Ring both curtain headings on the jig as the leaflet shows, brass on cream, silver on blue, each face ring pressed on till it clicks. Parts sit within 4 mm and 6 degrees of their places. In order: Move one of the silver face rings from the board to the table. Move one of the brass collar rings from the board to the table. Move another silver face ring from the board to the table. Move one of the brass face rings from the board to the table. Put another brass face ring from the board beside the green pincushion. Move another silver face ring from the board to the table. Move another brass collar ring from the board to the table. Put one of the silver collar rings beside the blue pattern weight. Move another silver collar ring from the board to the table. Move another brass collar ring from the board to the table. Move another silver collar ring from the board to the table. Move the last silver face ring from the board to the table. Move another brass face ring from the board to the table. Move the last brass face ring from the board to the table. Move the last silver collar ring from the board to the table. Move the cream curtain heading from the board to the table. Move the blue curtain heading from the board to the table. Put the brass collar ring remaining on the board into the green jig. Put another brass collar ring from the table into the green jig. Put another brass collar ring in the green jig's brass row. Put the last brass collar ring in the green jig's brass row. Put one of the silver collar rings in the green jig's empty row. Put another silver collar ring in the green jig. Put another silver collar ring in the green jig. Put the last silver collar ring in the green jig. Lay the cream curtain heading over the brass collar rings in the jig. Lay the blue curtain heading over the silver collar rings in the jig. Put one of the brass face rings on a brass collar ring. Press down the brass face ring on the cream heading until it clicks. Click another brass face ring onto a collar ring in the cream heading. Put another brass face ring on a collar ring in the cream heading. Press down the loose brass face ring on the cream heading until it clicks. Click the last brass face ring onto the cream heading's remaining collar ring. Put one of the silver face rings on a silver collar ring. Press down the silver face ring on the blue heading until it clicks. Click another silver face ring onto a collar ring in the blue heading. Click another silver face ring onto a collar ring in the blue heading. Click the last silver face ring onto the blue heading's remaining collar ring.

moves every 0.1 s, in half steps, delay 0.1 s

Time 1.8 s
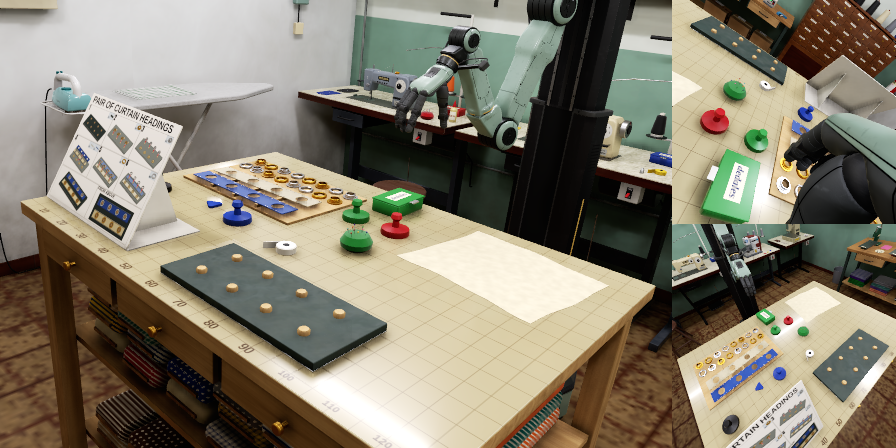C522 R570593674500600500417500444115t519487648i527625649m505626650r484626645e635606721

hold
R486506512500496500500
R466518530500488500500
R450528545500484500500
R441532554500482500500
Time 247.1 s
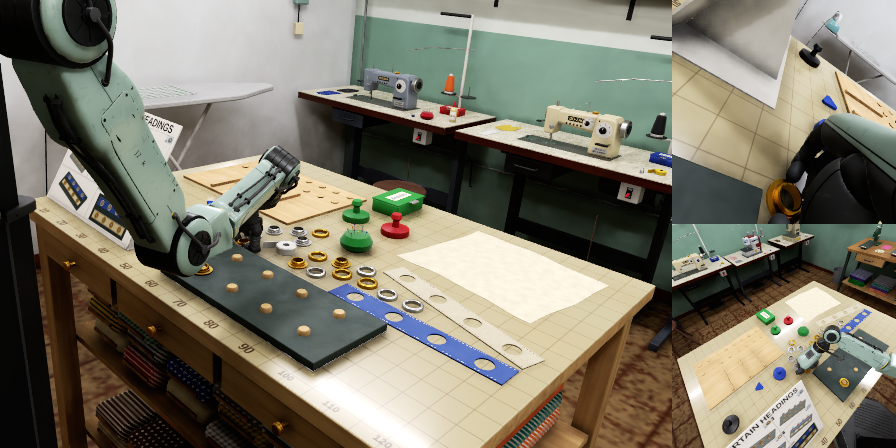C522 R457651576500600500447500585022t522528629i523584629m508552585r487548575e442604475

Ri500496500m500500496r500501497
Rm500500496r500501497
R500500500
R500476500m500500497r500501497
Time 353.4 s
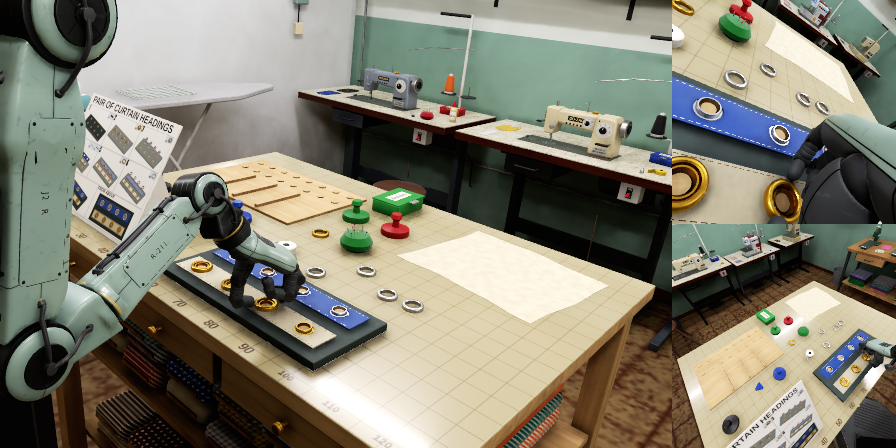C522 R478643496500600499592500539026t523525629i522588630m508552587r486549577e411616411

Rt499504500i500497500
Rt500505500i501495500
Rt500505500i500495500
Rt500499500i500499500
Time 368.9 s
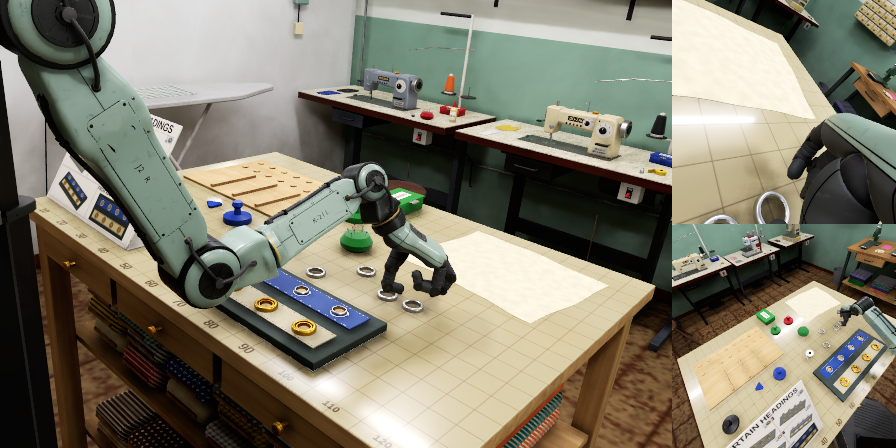C522 R549648516500600499600500495029t522523628i522590630m508552589r486548580e455608458

R500522500
R500506500
hold
hold
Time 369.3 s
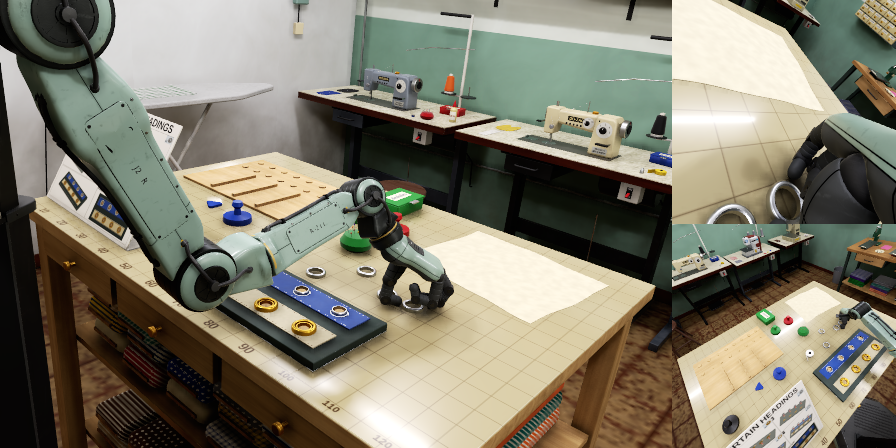C522 R549651516501600500600499496029t522523628i522590630m508552589r486548580e454608457

Rt501503500i500497500
Rt501504500i500495500
hold
Rt500504500i500496500
R500502500t500504500i501496501
Rt500499500i500499500
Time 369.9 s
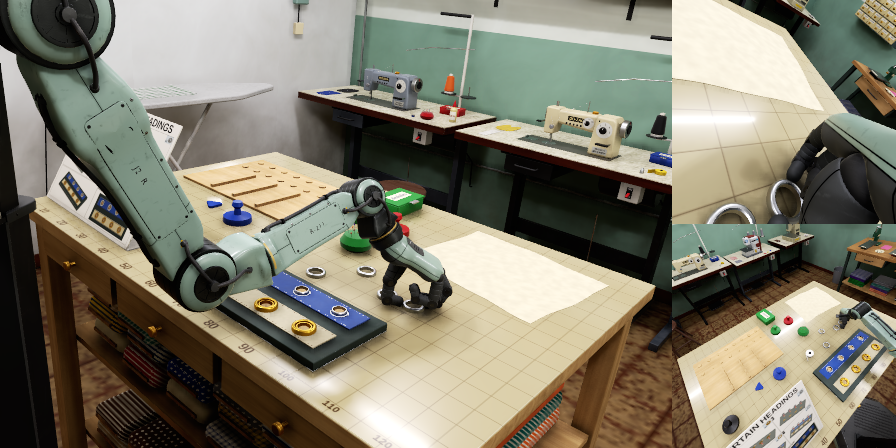C522 R549651516500600500600500495023t522527629i522585630m508552589r486548580e454608457

Rt500501499i500498499m500500498r500501498
Rt500502499i500497499m500500496r500500496
Rt500504499
Ri500497500m500500496r500500496
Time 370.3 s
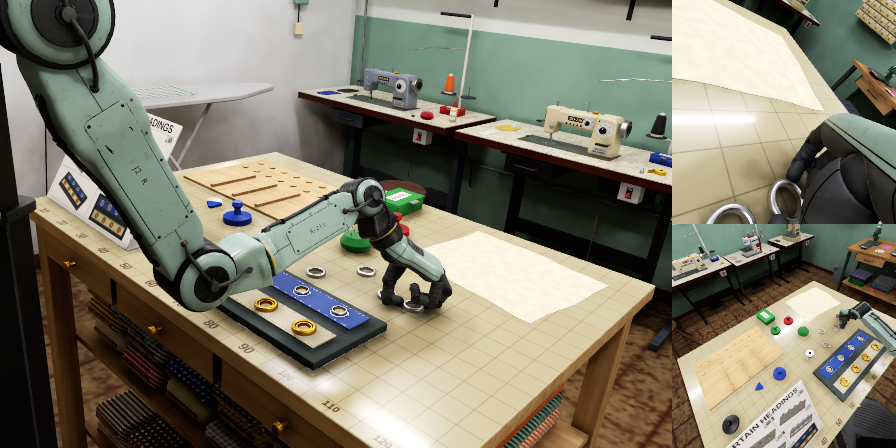C522 R549651516500600500600500495022t522527628i523584630m508552586r486549577e454608457

Rm500500496r500500497
Rm500500496r500500497
Ri500496499m500500496r500501497
R500482500
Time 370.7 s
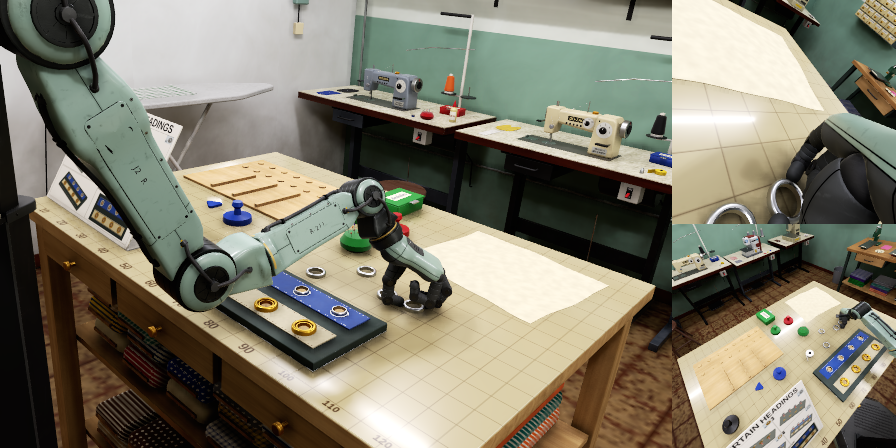C522 R549651516500600500600500495022t522528629i523585630m508552581r486548573e454608457

R500446500m500501497r500501497
R492416504500496500500
R477406508500490500500r500501498
R451422516500482500500
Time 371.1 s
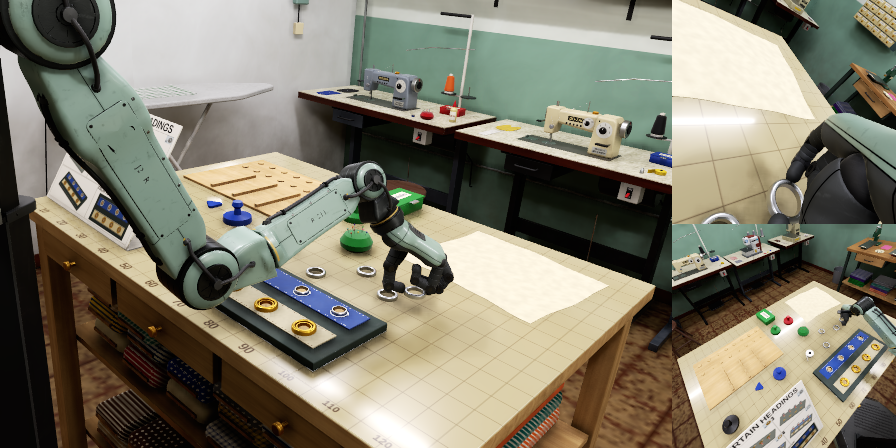C522 R548638517500600500600500498022t522528629i523584630m508553578r486550570e455607459

R421454527499472502500
R403482531499466502500
R398494535499464502500
R395500535499462502500
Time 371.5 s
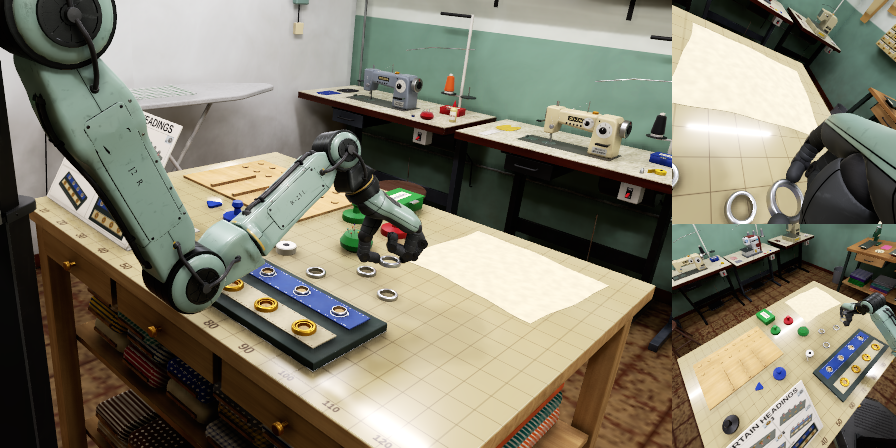C522 R527629524501600500597499523022t522528629i523584630m508553578r486551569e446611456

R396502534502462501500
R396500534502462501500
R396500534500462503500
R398500535500462503500
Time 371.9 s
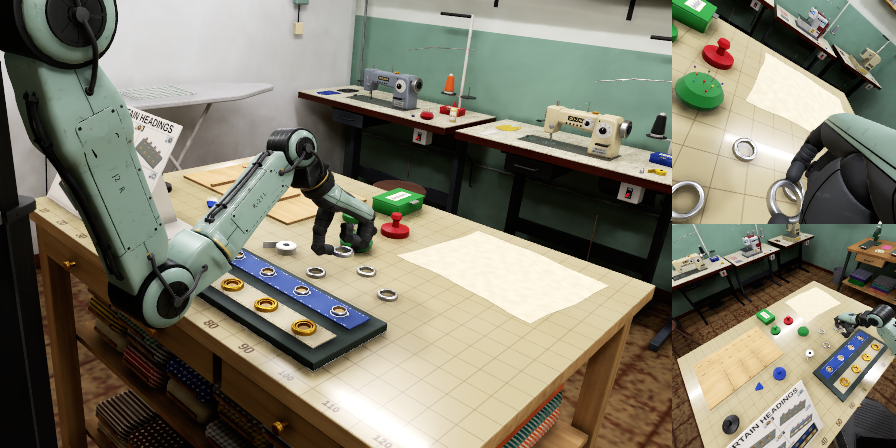C522 R504630531501600500587499550022t522528629i523584630m508553578r486551569e437614450

R398500535499462502500
R395500535499462502500
R395500535500462503500
R395504535500462503500
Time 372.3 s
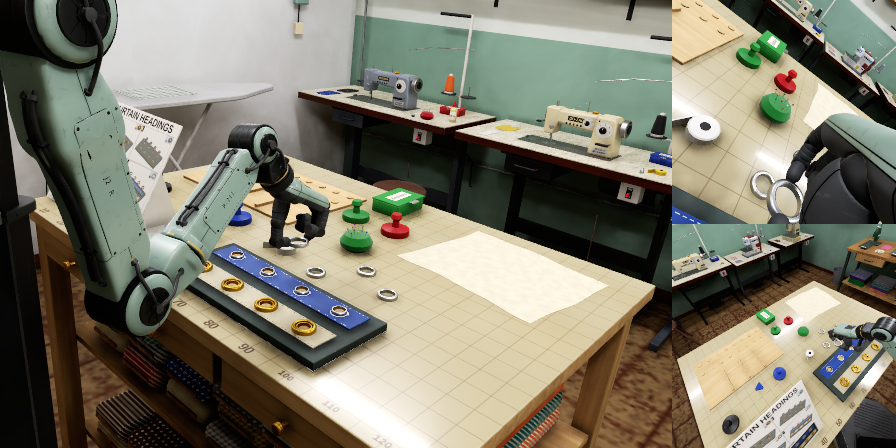C522 R484630538501600499572500570022t522528629i523584630m508553578r486551569e430616447

R398508535500462503500
R406508531502464501500
R421510527502470501500
R447508518500480503500
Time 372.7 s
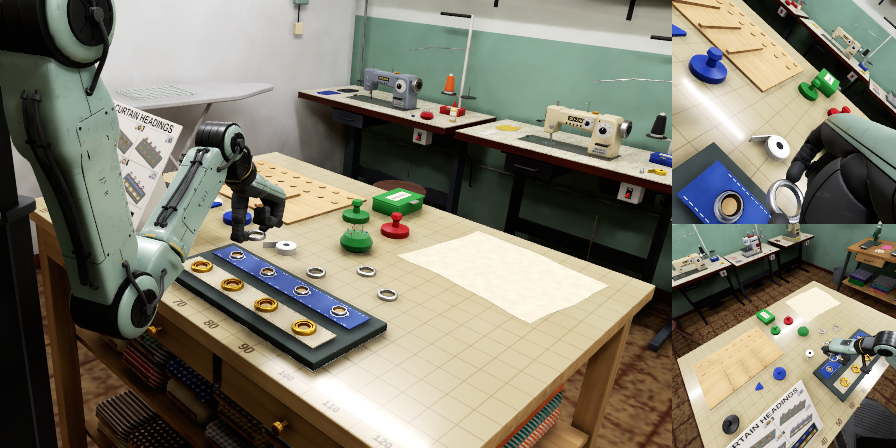C522 R462631545501600500550500587022t522528629i523584630m508553578r486551569e427616446

R477504508
hold
hold
hold
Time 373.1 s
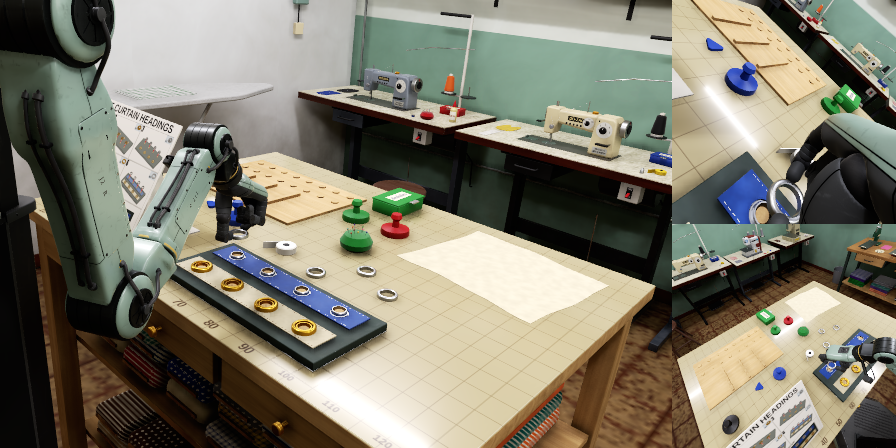C522 R458632547500600500545500589022t522528629i523584630m508553578r486551569e427616446

R498522499t501503499m500500502r500500502
R497544498m500500504r500499504
R497546498m500499505r500499504
R498538499r500499503
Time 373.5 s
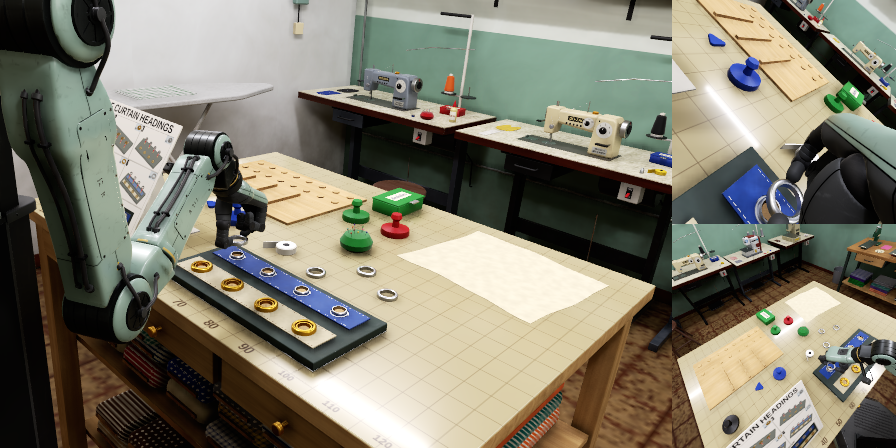C522 R457640546500600499545501589022t523528629i523584630m508553581r486550573e425617442

R500528500m500500503r500500502
R500520500
R500516500r500500501
R500514500
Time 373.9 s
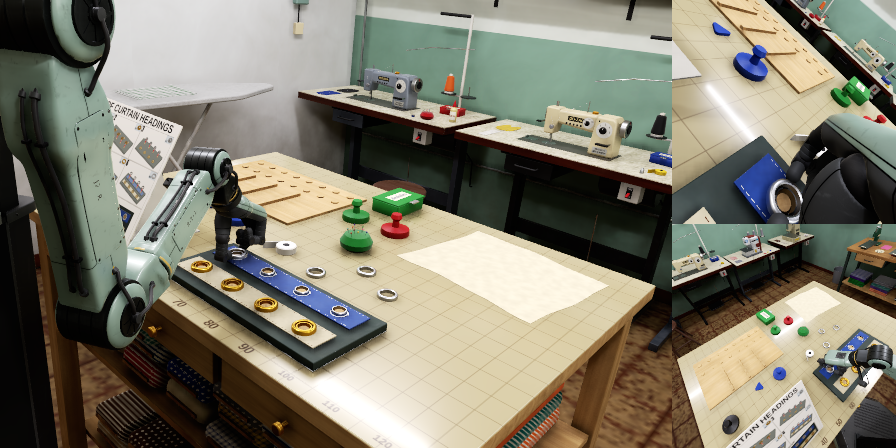C522 R457644547500600500545500589022t523528629i523584630m508553584r486550575e425617441

R501518498
R501520498
R500508497t500504499i501495500m500500499r500500499
R500500497
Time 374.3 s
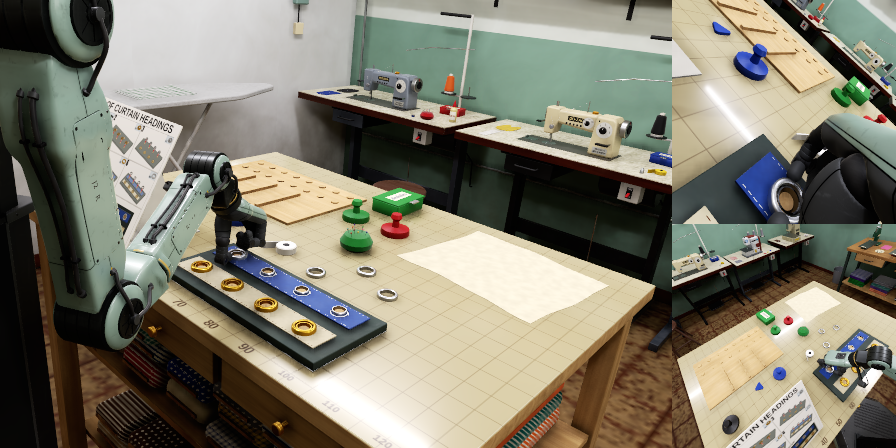C522 R457645547500600501545499589022t523528628i523585629m508553584r486549575e425617440

R500500500
Rt500505499i501493499m500500499r500500499
hold
hold
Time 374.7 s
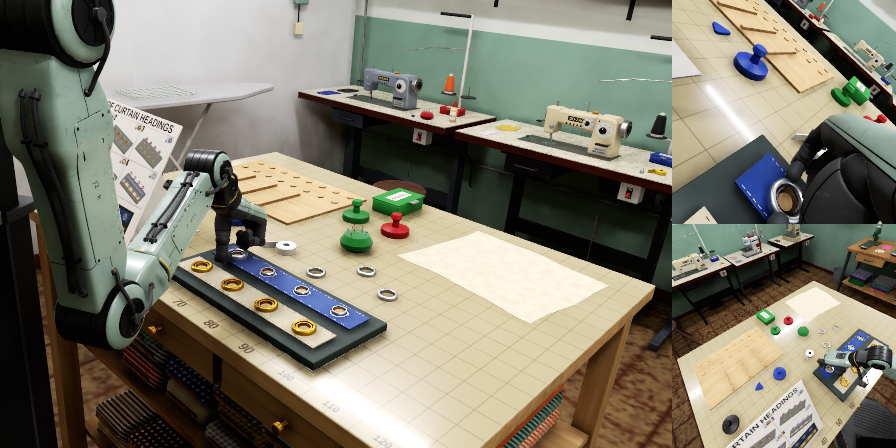C522 R457644547500600500545500589021t523528628i523584630m508553583r486549574e425617440

R501502498t500503499i500497499
Rt500500499i500501500
Rt500499500
R500502500i500501500
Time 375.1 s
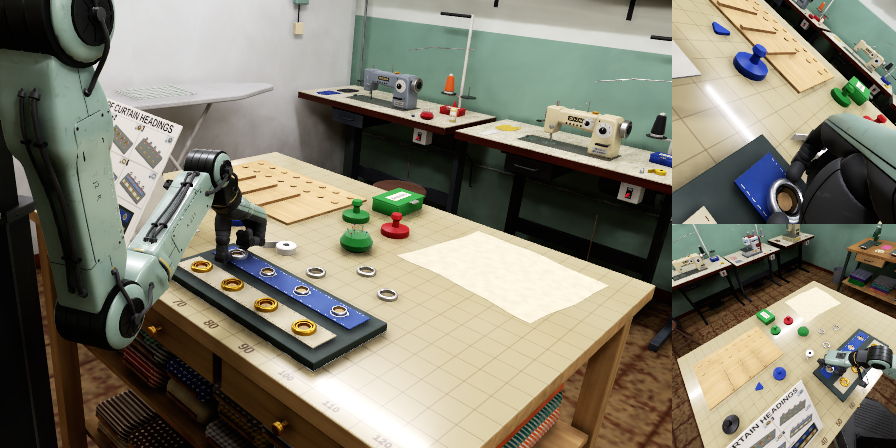C522 R457644547500600500545500589022t523528628i523585630m508553583r486549573e425617440

Rt500498500i500501500
hold
R500498500t500498500i500501500
R500492500
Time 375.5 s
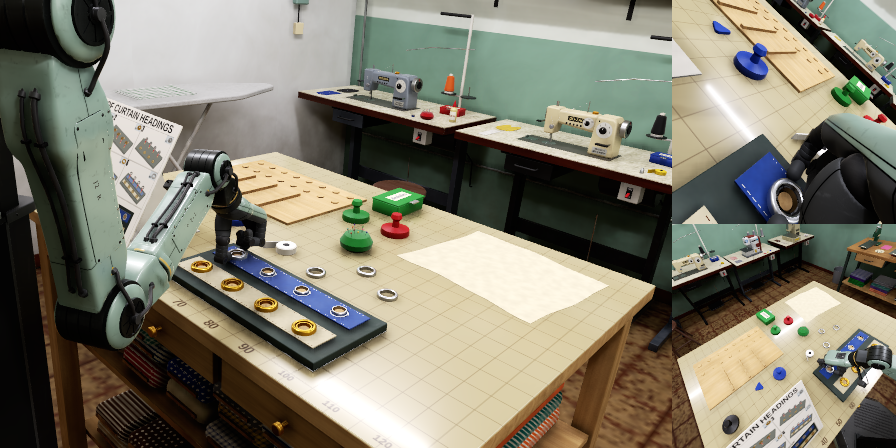C522 R457644547500600500545500589025t523526628i523586630m508553583r486549573e425617441

R500492500
Rm500500503r500499503
Rt499500500m500500505r500499505
Rm500500505
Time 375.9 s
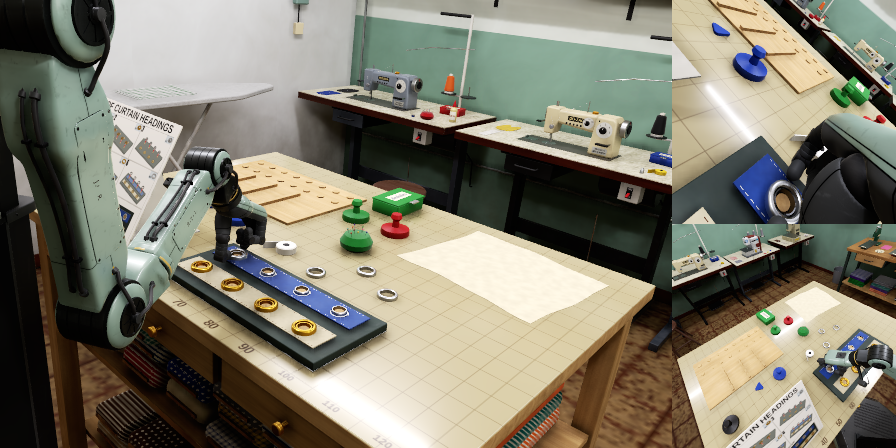C522 R457643547500600500545500589026t523525628i523587630m508553586r486548576e425617441

Ri499501501m499500504r500500503
Rt500503501i500497501r500500502
R498498499t500505500i500496500
Ri501495500
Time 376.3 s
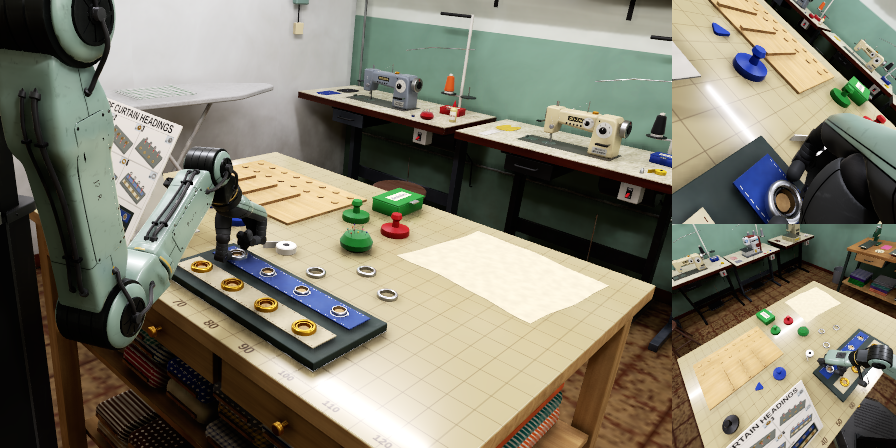C522 R457643547500600500545500589022t522527629i523585631m507553589r486548579e425617441

R500500500t500504500i501495500
Rt500502499i500496499
Rt500508497i501491496m501500497r500501497
Rt501514495i502486494m501500496r500500496
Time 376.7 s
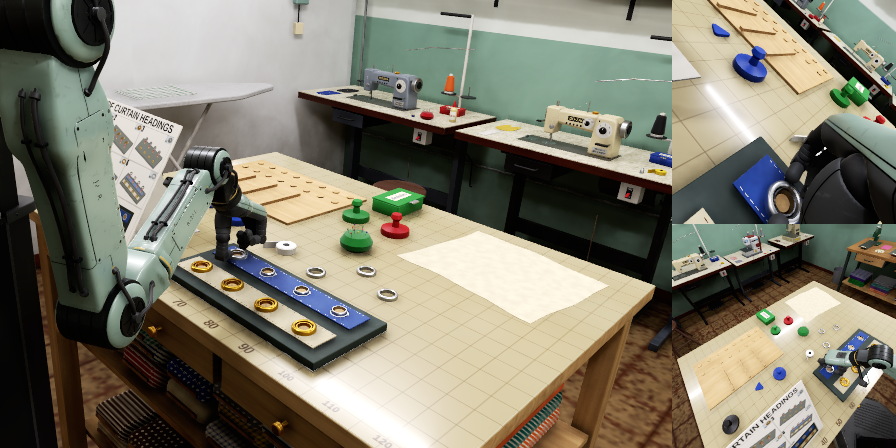C522 R457643547500600500545500589022t522527629i523584631m508553588r486549578e425617441

Rt502516494i503485493
Rt502518494i503483493m500500496r500500497
Rm500500496r500500497
Rm500500496r500500497
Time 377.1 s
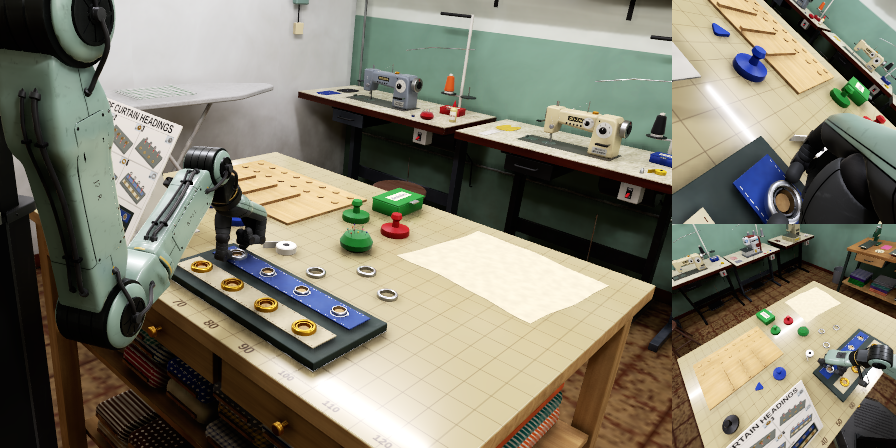C522 R457643547500600500545500589022t523527629i523584631m508553583r486549574e425617441

Rm500500496r500501497
Rm500500496r500501497
hold
R500504500m500500497r500501497
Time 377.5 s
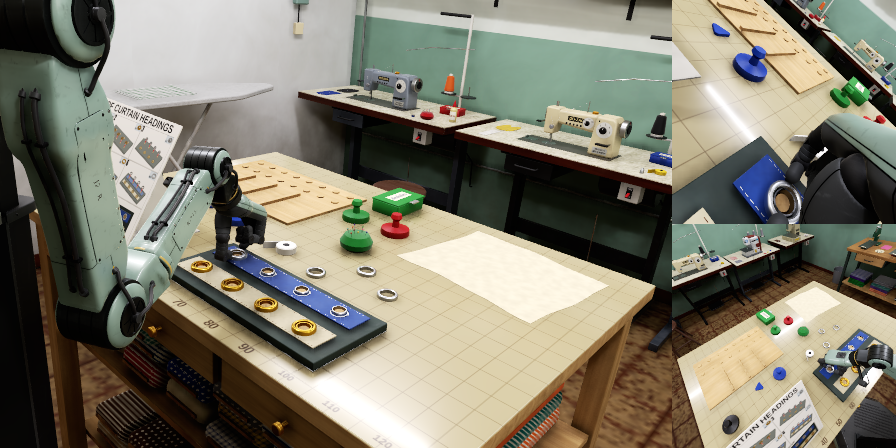C522 R457643547500600500545500589022t523527629i523584631m508553578r486550571e425617441

R500510500
R500516500m500501498r500501498
R500522500
R500520500
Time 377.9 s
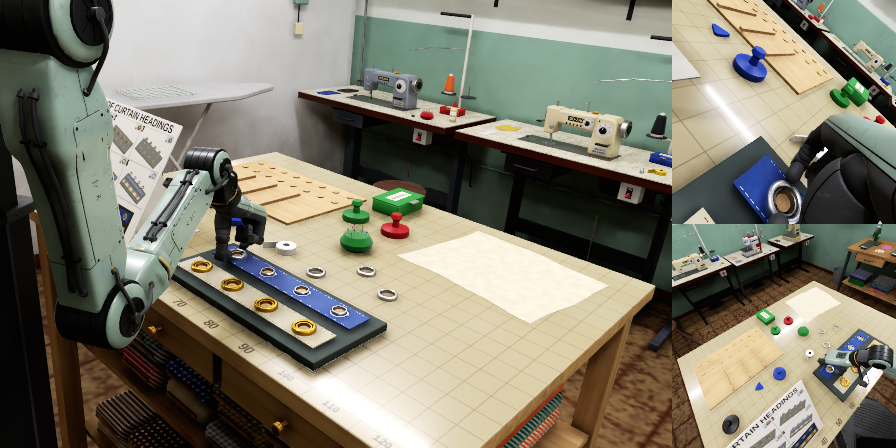C522 R457643547500600501545499589022t523527629i523584630m508554576r486551568e425617441

R500508500
R500504500
hold
R498504499
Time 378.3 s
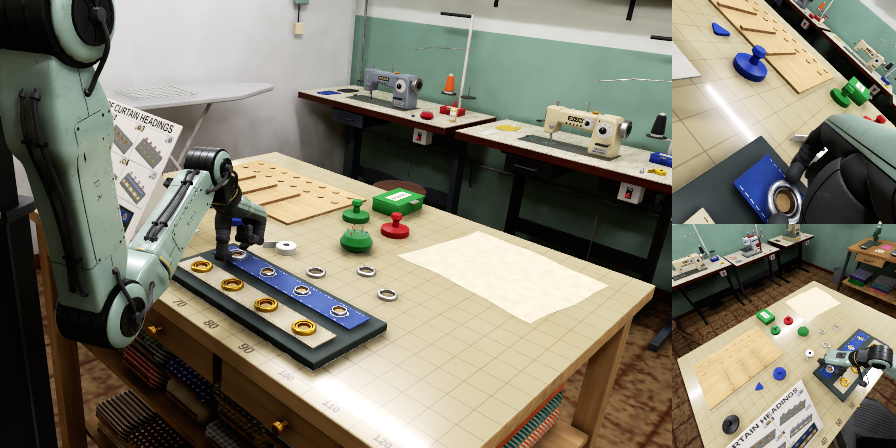C522 R457643547500600500545500589022t523528629i523584631m508554576r486551568e425617441

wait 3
R500502500t500509497i501491497
Rt500500499i500499500
R500500500t500499500i500501500
hold
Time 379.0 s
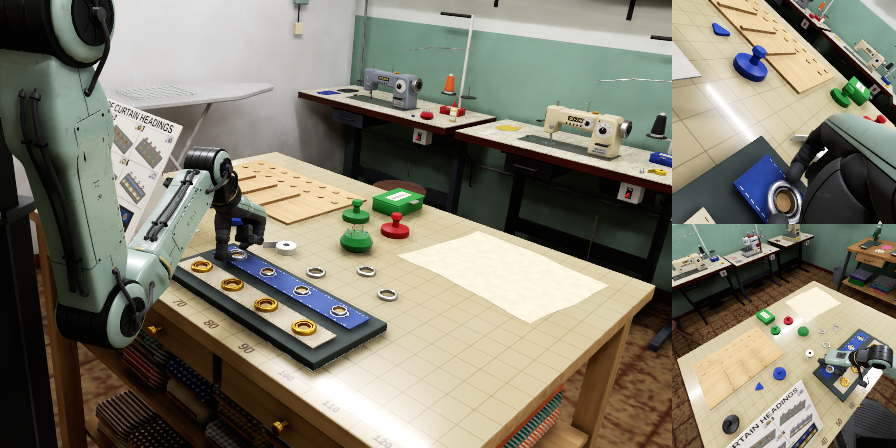C522 R457643547500600500545500589023t523527629i523584631m508554576r486551568e425617441

R500498500t500498500i500502500
R501492498t500498500i500502500
R506464499t499495501i499505500m500499505r500499504
R516438502t499497500m500498508r500498507
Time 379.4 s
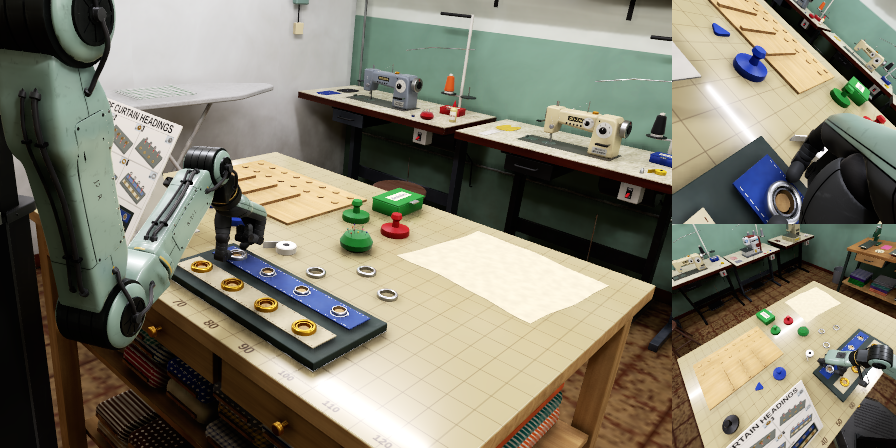C522 R457642546500600500545500589026t523525629i522586631m508554576r486551568e425617442

R544438505m500498509r500497508
R572454506500500500500m500500507r500499507
R591474507m500501505
R599492507m500501504r500501503
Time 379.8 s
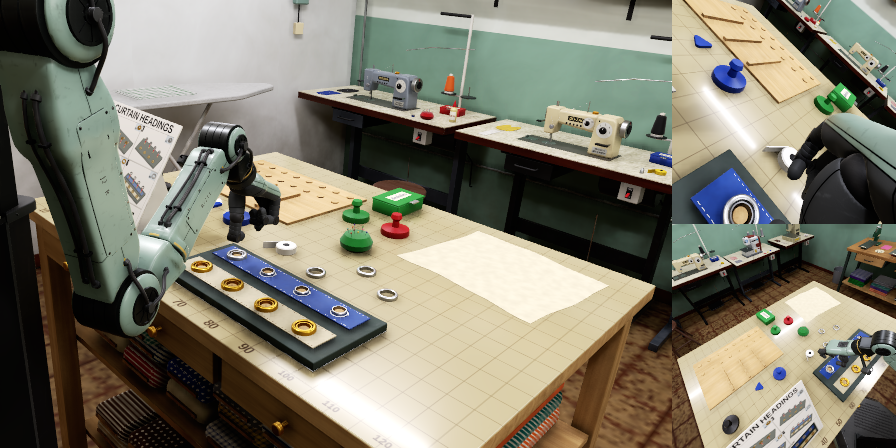C522 R472629548500600500545500589029t522522629i522590631m508552587r486548578e432615451

R599500507500502500500
R599500507r500500501
R599498507
R599500507
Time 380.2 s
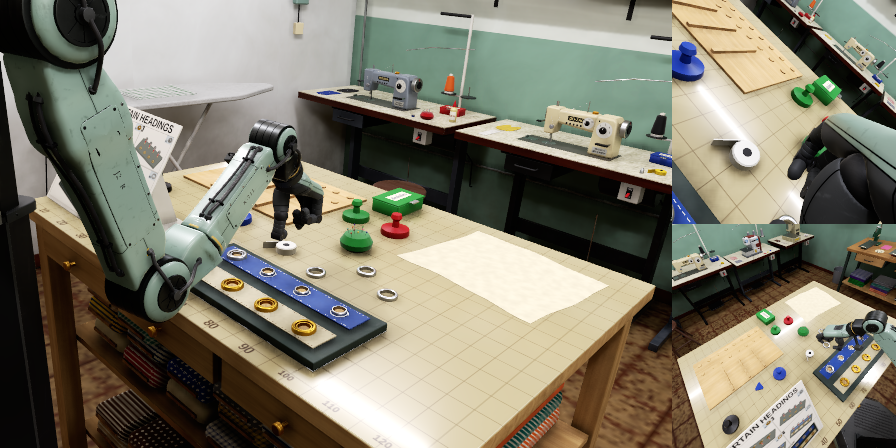C522 R491629549499600500545500589030t522522629i522590631m508553590r486549580e442612458

R599506507
R597512506501502498500
R593524508
R586538508
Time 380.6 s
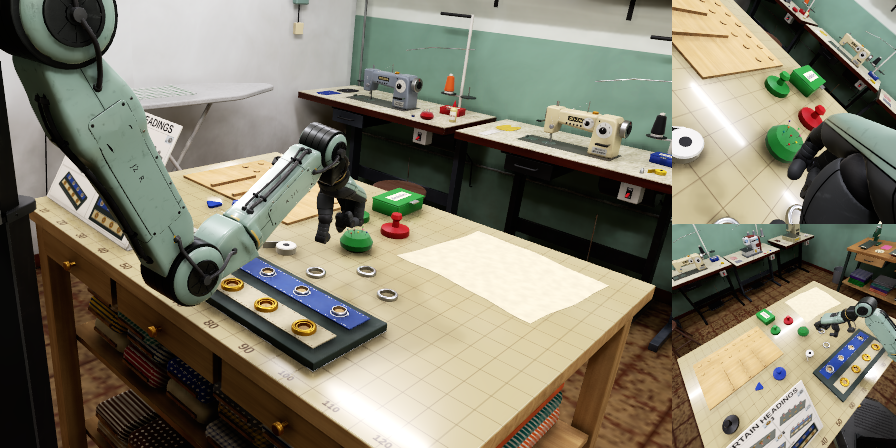C522 R516633551499600500546501589030t522522629i522590631m508553590r486549580e453607463

R568542505
R550536502
R526520502
R506506502
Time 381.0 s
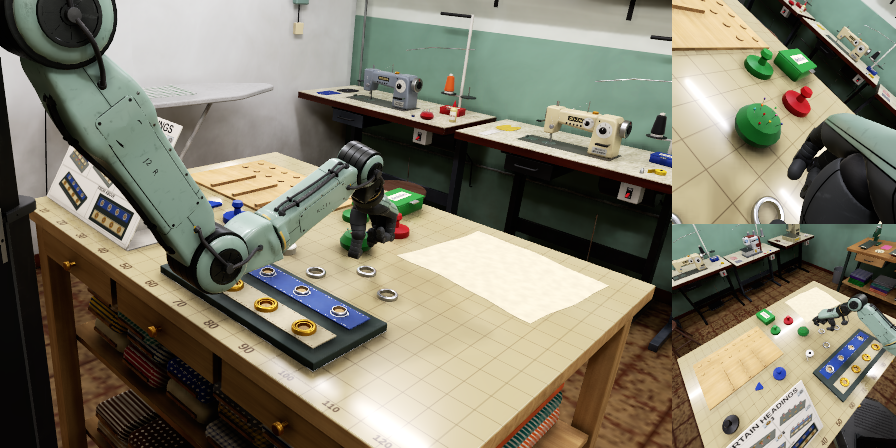C522 R528640552499600500546500589030t522522629i522590631m508553590r486549580e459604465

hold
hold
hold
R498528499
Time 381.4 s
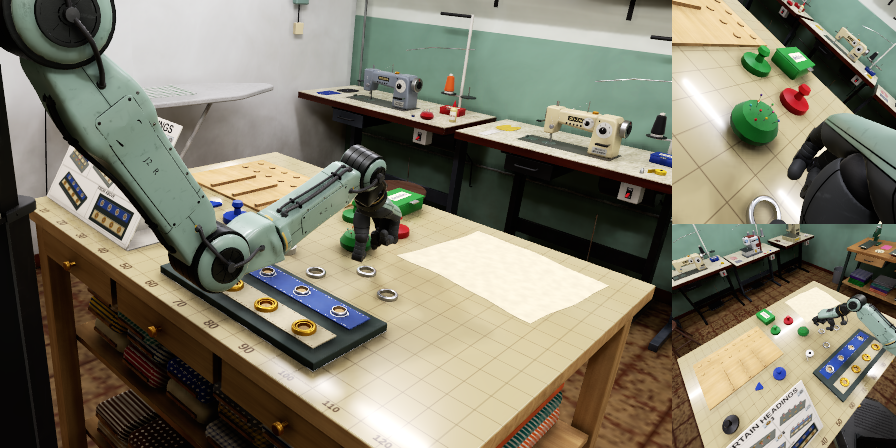C522 R528640552500600500546500589030t522522629i522590631m508553590r486549580e458604464

R500552497500502500500
R500554497
R500540500
R500522500
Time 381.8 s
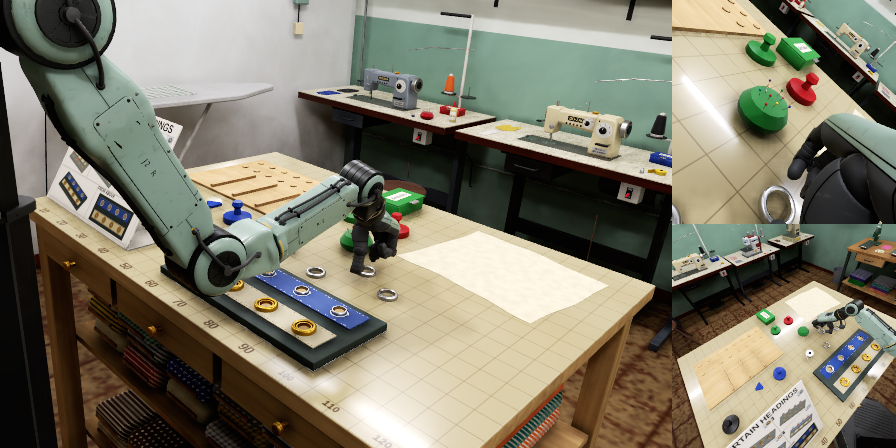C522 R528651551500600500547500588030t522522629i522590631m508553590r486549580e457605463

hold
R498502499
hold
Rt500501500i500498500
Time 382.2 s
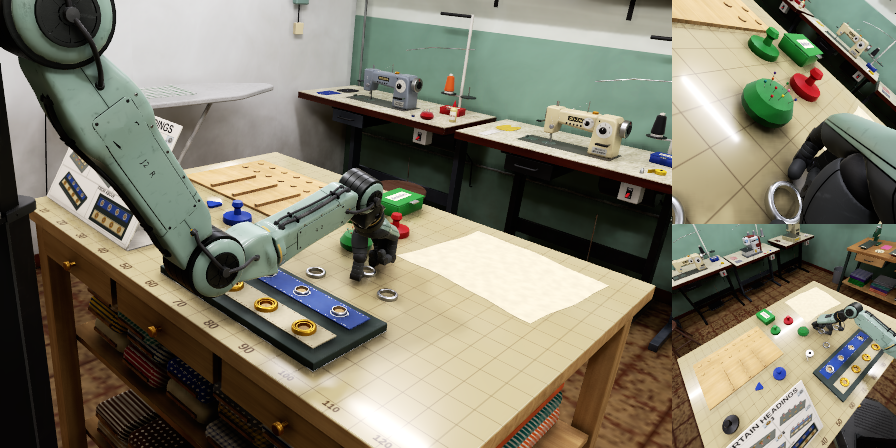C522 R528651551500600500547500588030t522522629i522590630m508553590r486549580e457605463

Rt501505500i501495500
R500504500
Ri500495500
Rt500504500i500495501
Rt500499499i500499500
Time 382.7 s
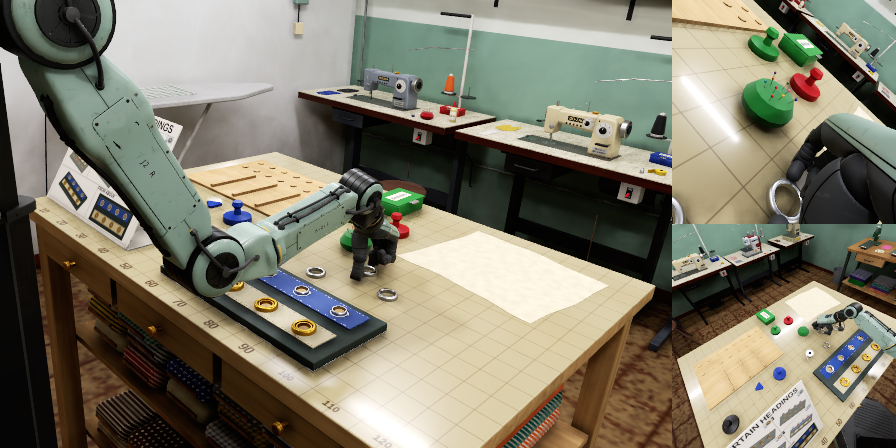C522 R528651552500600501547499588023t522527629i522585630m508553590r486549580e457605463

Rt500502499i500498499m500500498r500500498
Rm500499496r500500496
Rt500504499i500497499
Rm500500496r500500496
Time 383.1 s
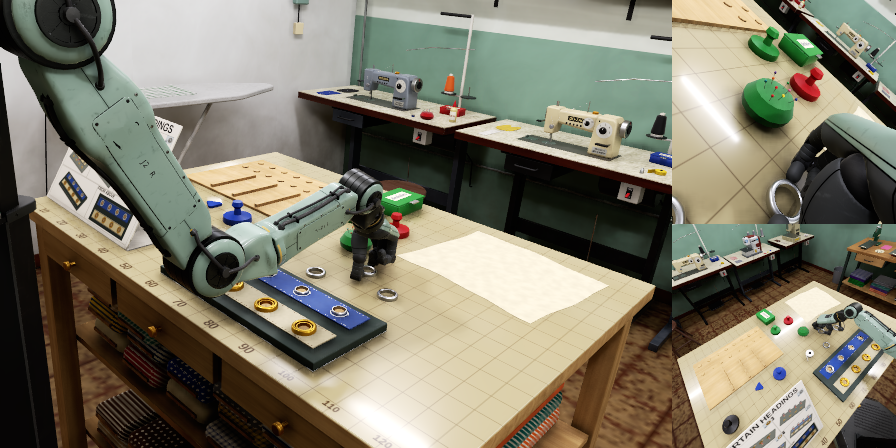C522 R528651552500600500547500588022t522527628i523585630m508552587r486549577e457605463

Ri500496500m500500496r500500497
Rm500500496r500500497
Rm500500496r500501497
R500496500
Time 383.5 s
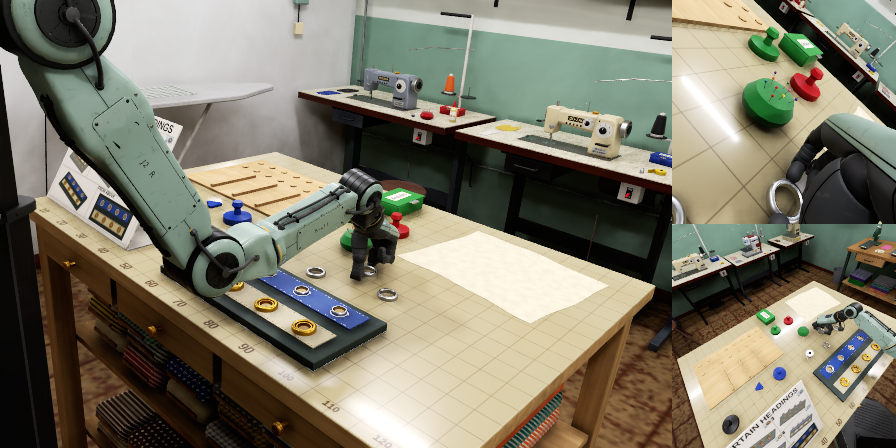C522 R528651552500600501547500588022t522527629i522584630m508552582r487549573e457605463

R500468500m500501497r500501497
R498432499
R488410496
R471410489498498499500
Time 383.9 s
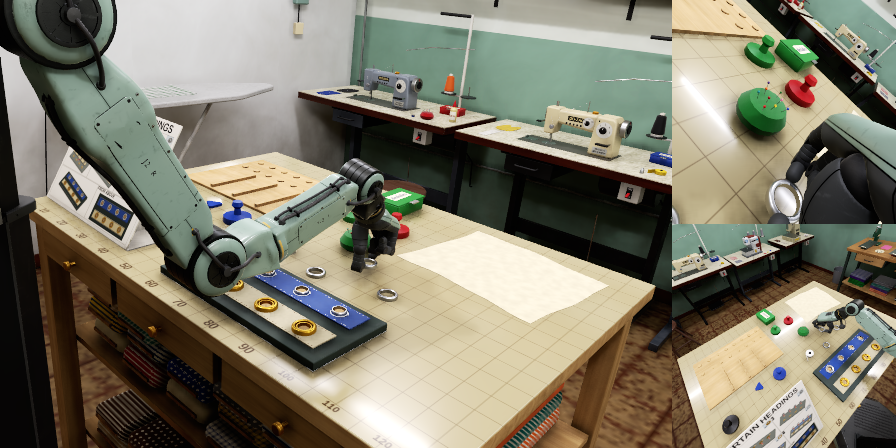C522 R527641551500600501547499588022t522528629i522584631m508553579r486550570e457605464

R443436476498496499500
R419468466499494502500
R407488462499494502500
R405496461499494502500
